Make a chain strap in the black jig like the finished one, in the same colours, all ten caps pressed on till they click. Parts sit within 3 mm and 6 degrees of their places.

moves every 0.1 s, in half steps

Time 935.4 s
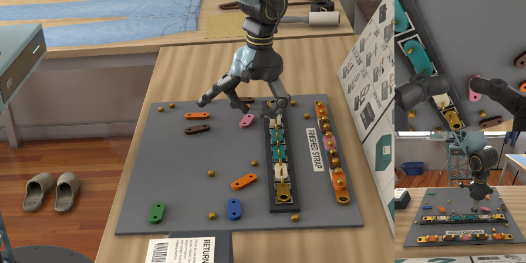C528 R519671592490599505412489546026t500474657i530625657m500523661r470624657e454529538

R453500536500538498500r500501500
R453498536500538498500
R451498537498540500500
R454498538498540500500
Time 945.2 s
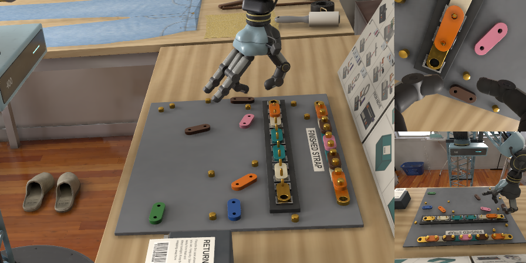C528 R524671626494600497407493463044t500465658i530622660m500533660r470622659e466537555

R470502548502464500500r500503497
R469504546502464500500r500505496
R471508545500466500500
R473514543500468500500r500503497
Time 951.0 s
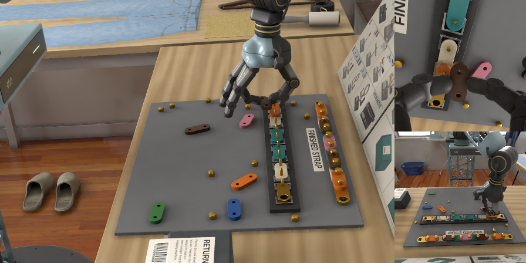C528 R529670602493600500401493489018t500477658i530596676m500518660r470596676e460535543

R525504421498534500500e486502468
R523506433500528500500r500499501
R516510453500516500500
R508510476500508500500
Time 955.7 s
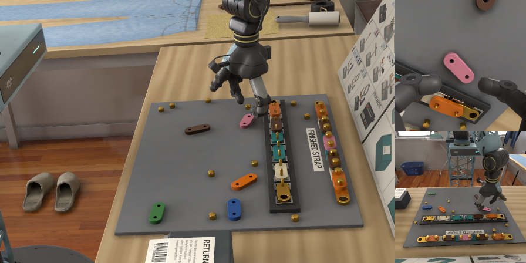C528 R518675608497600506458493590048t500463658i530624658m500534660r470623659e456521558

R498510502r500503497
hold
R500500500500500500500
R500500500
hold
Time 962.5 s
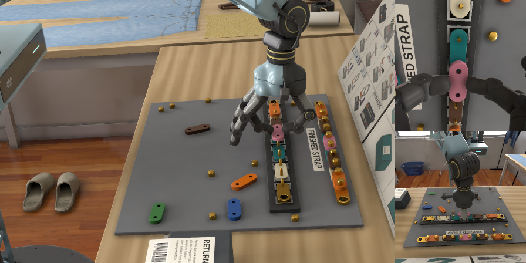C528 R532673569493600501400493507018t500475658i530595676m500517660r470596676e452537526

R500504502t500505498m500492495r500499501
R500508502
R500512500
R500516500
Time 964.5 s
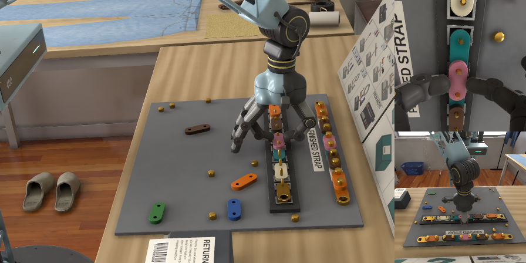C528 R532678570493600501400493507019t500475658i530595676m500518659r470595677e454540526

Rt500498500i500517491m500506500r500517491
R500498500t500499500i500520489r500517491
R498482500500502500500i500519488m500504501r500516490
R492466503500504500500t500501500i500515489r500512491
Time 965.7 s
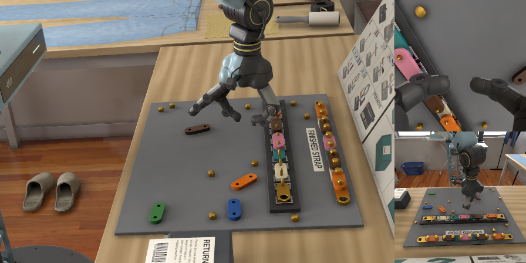C528 R514671583495600504415493551026t500474658i530624657m500523660r470623659e447521536

R448500537500538500500
R448498539500540500500e488466535
R448498539500540500500
R448500537500538502500
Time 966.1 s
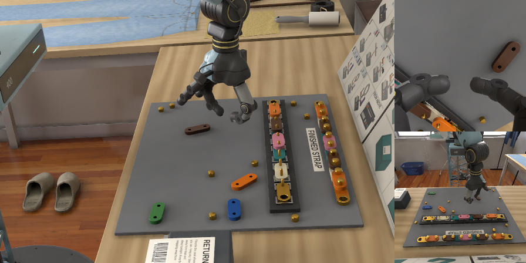C528 R503671591496600505433494574026t500474658i530624657m500523660r470623659e445514544

R448500537500538502500
R448502537500538502500
R448506537500540500500
R449512535500538500500
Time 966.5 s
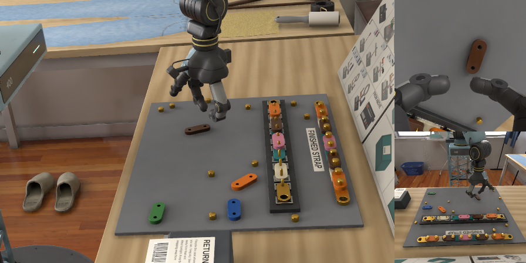C528 R492671599497600506456493590026t500474658i530625657m500523660r470623659e443507554

R462520527500528500500
R478526516500516502500
R489520508500506502500
R494510503500502500500
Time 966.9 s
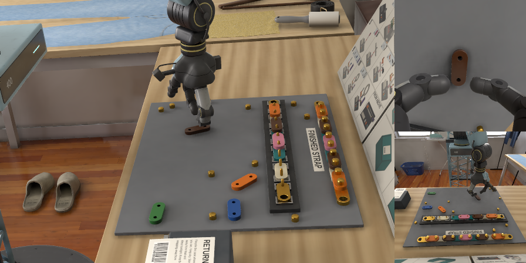C528 R487676603498600506470493595026t500474658i530625657m500523660r470623659e445507561

hold
R500500500
hold
hold
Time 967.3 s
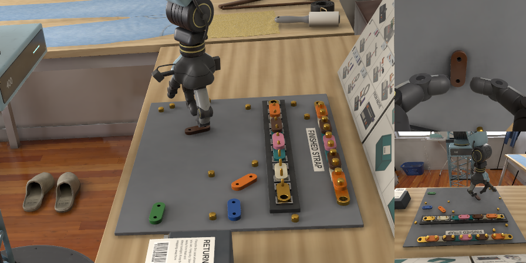C528 R486676603498600506470493595026t500474658i530625657m500523660r470623659e445506562

R500514498
R500530498500502500500
R500538498
R498532500
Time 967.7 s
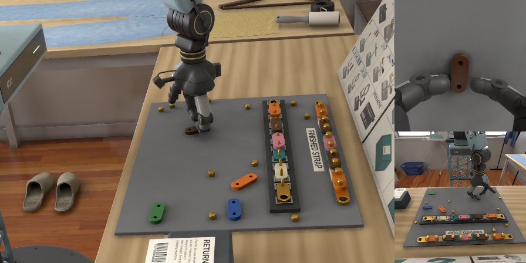C528 R486681603498600507470493595026t500474658i530625657m500523660r470623659e448509563

R498520498
hold
hold
hold
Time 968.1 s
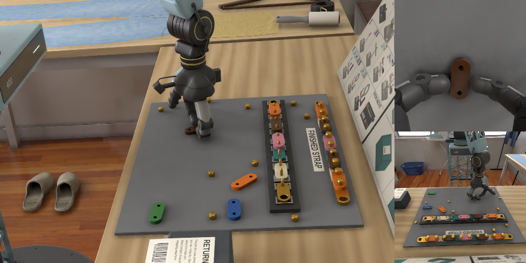C528 R486684602498600506471493595026t500474658i530625657m500523660r470623659e450511564

Rt500502500m500498500r500502498
Rt500505500m500495500
Rm500495500
Rt500504500m500495500
Rt500499500m500498499
Rt500501499i500496503m500495497r500500499
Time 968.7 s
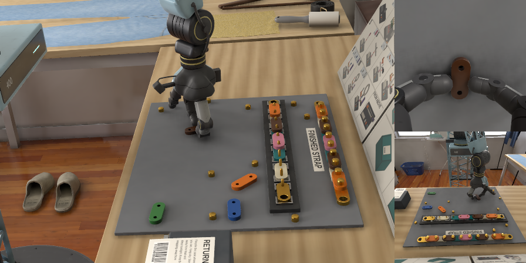C528 R486684602498600506471493595020t500477658i530625657m500521661r470622659e450511564

R500500500t500501498i500493506r500498502
R500496500t500503499i500493506m500495498r500496503
R500488500t500503499i500492506r500497502
R500472500500498500500t500503499i500493506r500498502
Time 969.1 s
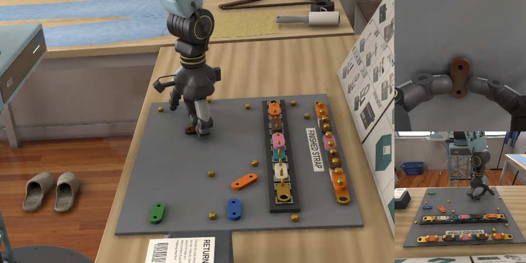C528 R486683602498600506471493595018t500477658i530617663m500519660r470615665e449510564

R504458497500492500500t500504498i500493505m500495498r500499500
R517450481500480500500t500505498i500493505m500493498r500499500
R530452464500468500500i500497502m500493497r500497502
R544464450502462502500i500501499m500492497r500492505
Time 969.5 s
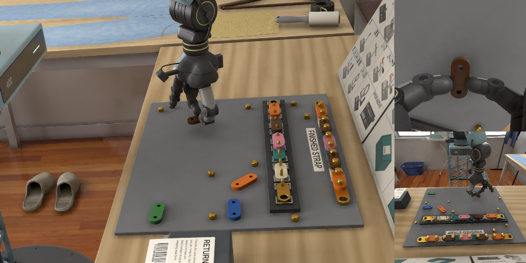C528 R489673599498600506458494591018t500477658i530606672m500519660r470612667e443507556

R549476443502460502500t500506497i500504498r500492505
R555490440500462500500r500492505
R555496440500462500500i500502498r500492504
R553500440500462500500
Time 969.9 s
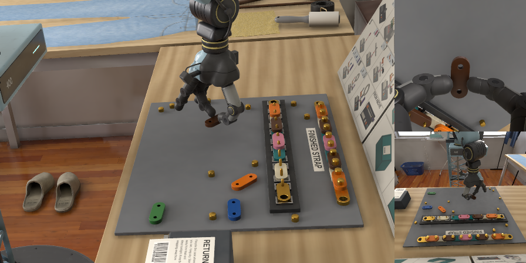C528 R500670587495600505434493575018t500478658i530608670m500519661r470603672e442512541

R554502436500460500500i500496502m500491496r500494503
R552502438500460498500i500493504r500494503
R553500440500460498500
R553500440500462500500i500494503
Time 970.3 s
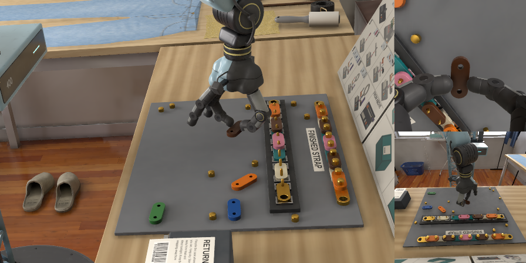C528 R511670574494600504416493553018t500478658i530602673m500519661r470596676e443520530

R554500438500462500500
R555502440500462498500i500497501
R553500440500462498500i500496501
R553502440500460498500
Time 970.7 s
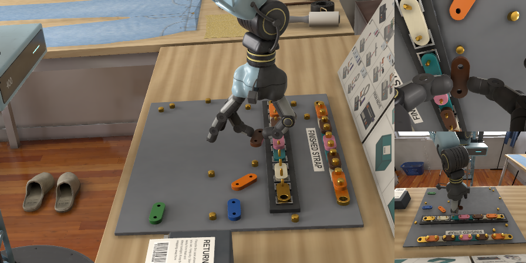C528 R522670561493600502404493528018t500478658i530598675m500519661r470595676e444529522

R551504443500462500500i500497501
R539510455500472500500
R528514471500484498500
R514510485
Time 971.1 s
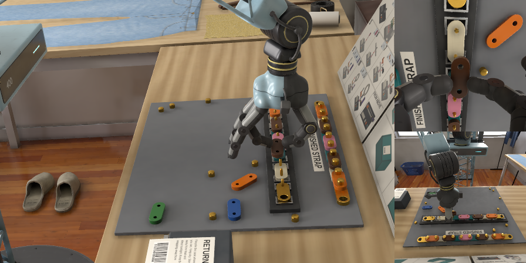C528 R530672551493600501401493507018t500478658i530595676m500519661r470595676e446537517

R505504493498498498500
hold
hold
hold
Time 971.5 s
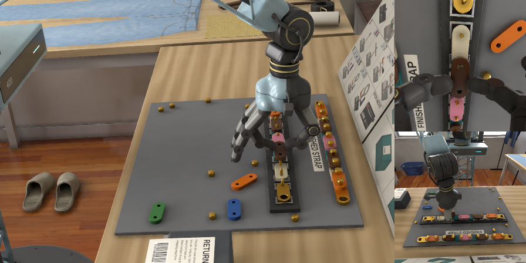C528 R531672551493600500400493506018t500478658i530595676m500519661r470595676e447538517

R500502502499502496500
R501506504501502494500
R498510502e497504492
R498514500e501510494
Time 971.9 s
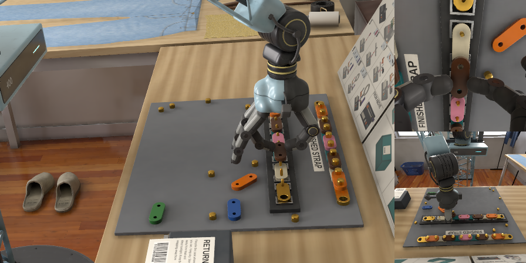C528 R531674551496600501400496507018t500478658i530595676m500519661r470595676e446537517

R500516500e506512497
R500518502e506510499
R500516500e506510499
R500514500e504508499
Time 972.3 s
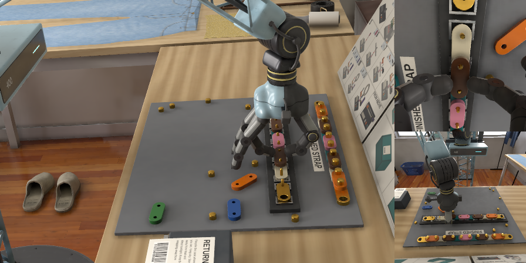C528 R531677551496600501400496507018t500478658i530595676m500519661r470595676e447540516

R500508500e502504502
Re502502502
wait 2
Rt500504499m500493497
R500500500t500501500m500498499
Rt500499500m500501500
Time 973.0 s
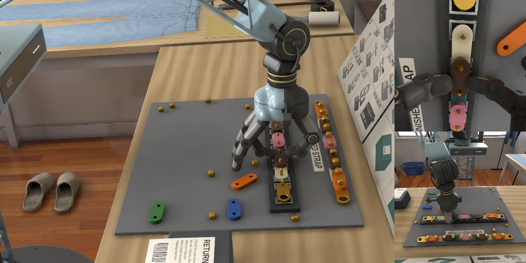C528 R531678551496600501400496507018t500478658i530595676m500519661r470595676e447540516

hold
Rt500498500m500502500
Rt500498500i500504498m500503500r500504498
Rt500497500i500515492m500504500r500516491
R500496500i500517491r500517491
R498480498i500520487m500502499r500516490
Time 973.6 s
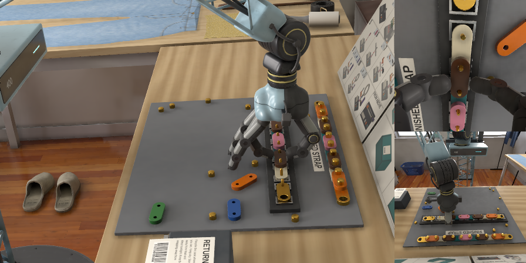C528 R531678551496600501400496507025t500475658i530606670m500523661r470607670e447540516

R495464497500504500500i500517488r500515489
R484464491500518500500r500512491
R473476482500532502500r500510492
R465486475500540502500i500504497
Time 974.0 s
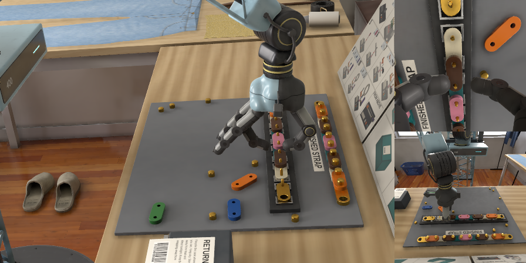C528 R528672549496600501402496519026t500474658i530622659m500524660r470622659e443534516

R461492474500540502500
R461496476500540502500
R461498476500540502500r500501499e476480492
R463500476500540502500
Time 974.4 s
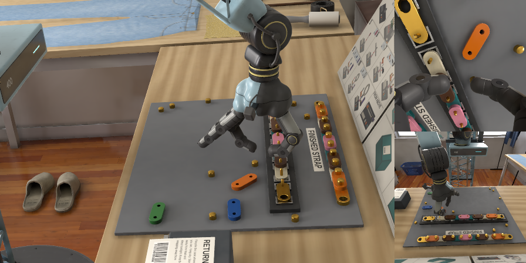C528 R520671544496600503412495546026t500474658i530625657m500524660r470624657e438528516

R463504476500540502500
R463508476500540502500
R465512475500538502500
R473520482502530502500
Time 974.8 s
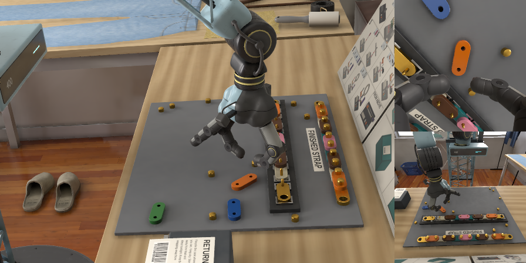C528 R513672539496600504429494570026t500474658i530625657m500524660r470625657e434524515

R484524491500518502500
R493520497500508500500
R498510498500504500500
hold
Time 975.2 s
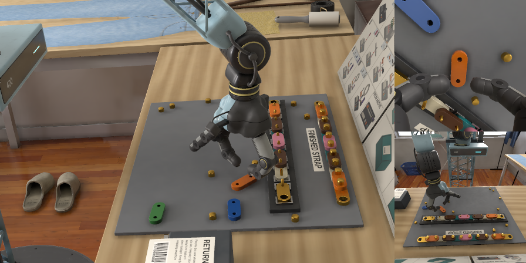C528 R511676538496600505435493576026t500474658i530625657m500524660r470625657e434525514

hold
R500500502
hold
R500502500
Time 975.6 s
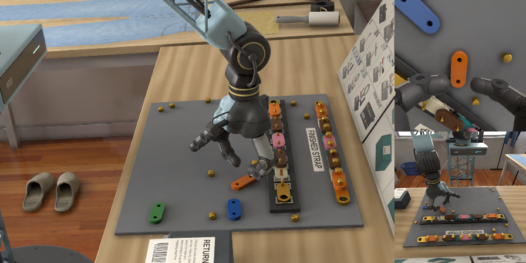C528 R511676538496600505436493576026t500474658i530625657m500524660r470625657e434525514

R500516500
R500530502500502500500
R500536502
R500532500
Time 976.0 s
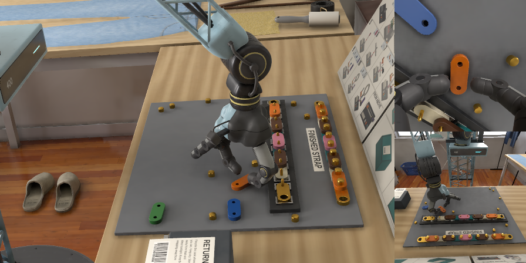C528 R511682538496600506436493577026t500474658i530625657m500524660r470625657e437528514

R498520498
R500508500
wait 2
Rt500502500m500498500
Rt500505500m500495500
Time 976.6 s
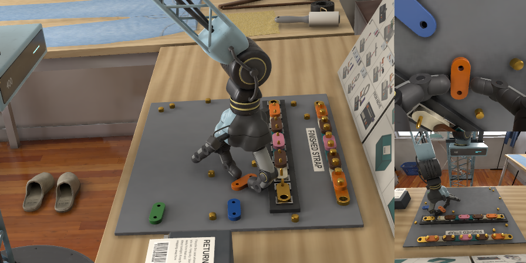C528 R511684538496600505436493577025t500475658i530625657m500523660r470625657e438530514

hold
Rt500504500m500495500
Rt500499500m500499500
Rt500500499i500498501m500496498r500497502
Rt500501498i500495504m500495497r500493506
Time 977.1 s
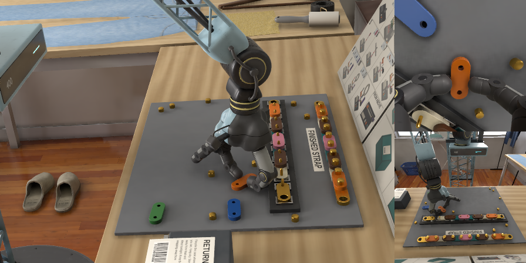C528 R511683538496600505436493577020t500477658i530623658m500520660r470623658e438530514

R500496500t500503498i500494505r500493506
R500488500i500492506m500496499r500493506
R500474500500496500500i500492506r500492506
R500462500500490500500t500503499i500492506m500495499r500492505
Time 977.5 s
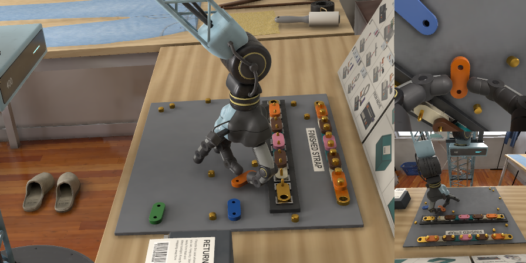C528 R511680538496600505435493575018t500477657i530615665m500519660r470614665e437528514

R506458497500480500500t500504499i500492505m500494498r500492505
R511460494500468500500t500505498i500492505m500493497r500492505
R519468493500462500500t500506498i500492505m500492497r500492505
R527474491500460500500i500492505r500492505
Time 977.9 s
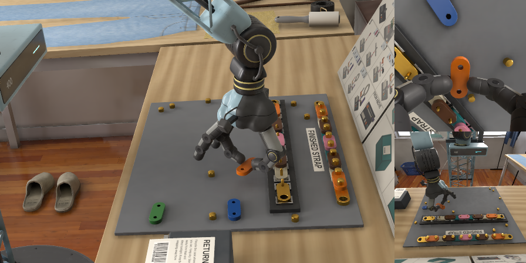C528 R514672537495600504419494559018t500478658i530606671m500519660r470605671e434526513

R533482488500460500500i500492505r500492505
R536488486500460500500i500492504m500492496r500493504
R538494485500460500500
R540500487500462500500
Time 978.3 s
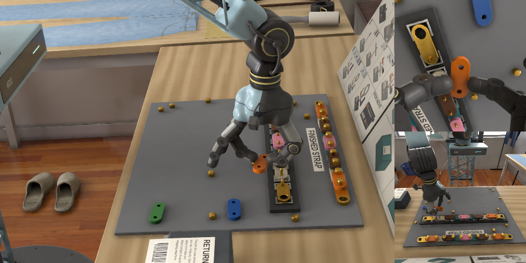C528 R521670534494600503406493533018t500478658i530597675m500519661r470598676e435531510

R540502485500462500500i500497501
R538504485500462500500e516538487
R533508488500470500500e514534489
R523514490500482500500e513528494
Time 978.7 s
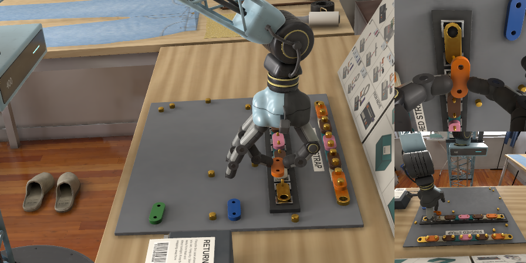C528 R528671531492600501401492510018t500478658i530595676m500519661r470597676e439538508

R513510496500490498500
R506504499
hold
hold
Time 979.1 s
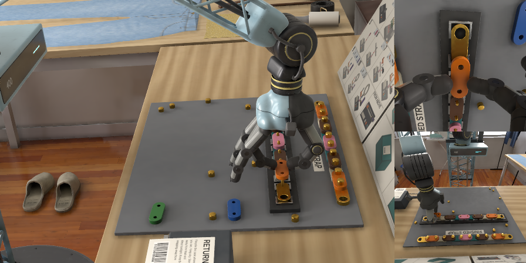C528 R529672531493600501400493507018t500478658i530595676m500519661r470597676e440540508

hold
R500504500
R502508502
R503512504
R500512502
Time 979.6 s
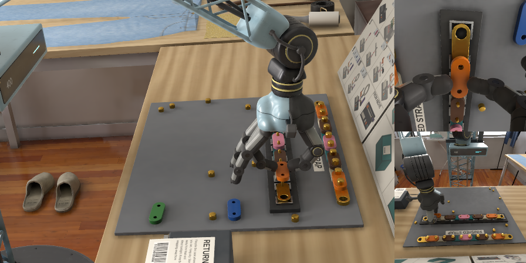C528 R530674531493600501400493507018t500478658i530595676m500519661r470597676e441541508

R498516500
R500518500
R500518502
R500514500
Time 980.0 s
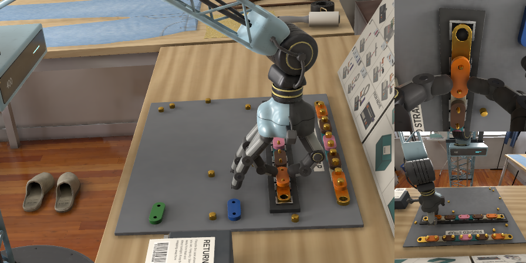C528 R530677531493600501400493507018t500478658i530595676m500519661r470597676e442543508

R498508500
hold
R500502500
hold
Rt500504498m500493496r500499500
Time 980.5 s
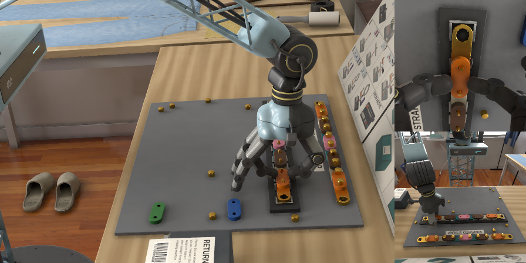C528 R530678531493600501400493507018t500478658i530595676m500519660r470596676e442544508

Rt500501500m500498499
R498500500t500499500m500501500r500501500
Rr500501500
R500500500t500498500m500501500
Rt500498500m500502500
Rt500496500m500504500
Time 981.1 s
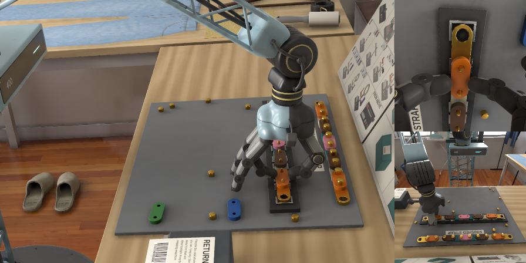C528 R530678531493600501400493507021t500476658i530595676m500521661r470597676e442544508

Rt500497500i500504498r500503498
R500496500t500498500i500515492r500514492
R498482500i500517491r500520487
R493468497500502500500i500521487r500520486
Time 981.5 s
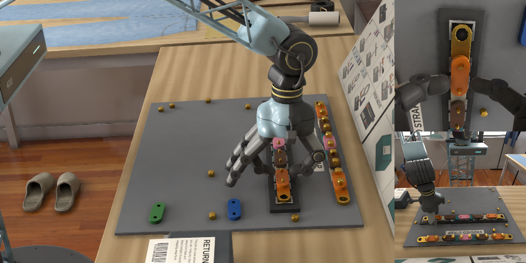C528 R530676531493600501400493507026t500474658i530609669m500524661r470612667e442543508

R477466486500514500500i500517488r500513490
R459474473500528500500i500512491r500509493
R447482464500536500500i500507494r500506495
R441488465500536500500
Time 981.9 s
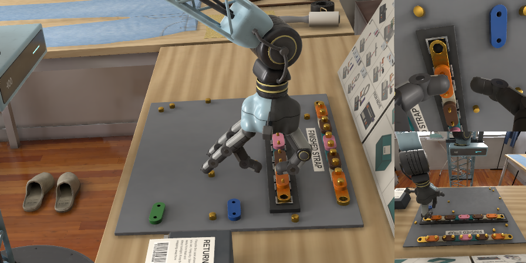C528 R521671525494600502404494526027t500474658i530623658m500524661r470623658e435535506

R441494465500536502500i500502498e457470483
R441498465500536502500t500501500e459474483
R441500463500538502500
R443500463500538500500
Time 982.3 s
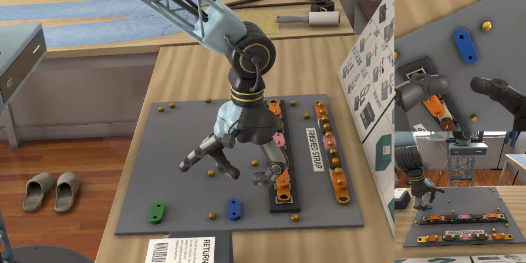C528 R509671518494600503414493551026t500474658i530624657m500524661r470624657e426528504

R443502465500536500500
R443504465500536500500
R443508465500536502500
R446512467500536502500
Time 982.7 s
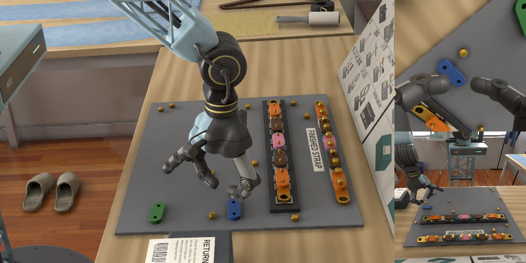C528 R497672511495600505431493572026t500474658i530624657m500524661r470624657e418523502

R459520476500526500500
R478526488500514500500
R491520495
R498510498
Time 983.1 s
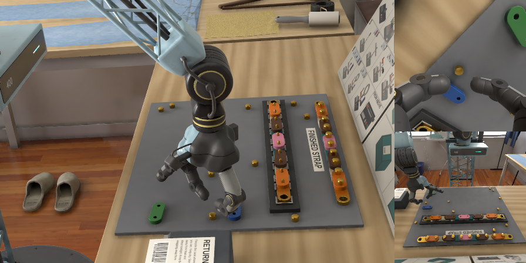C528 R493676508496600505438493578026t500475658i530624657m500524661r470624657e417523501

R498502498500500500500
hold
R500500500
hold
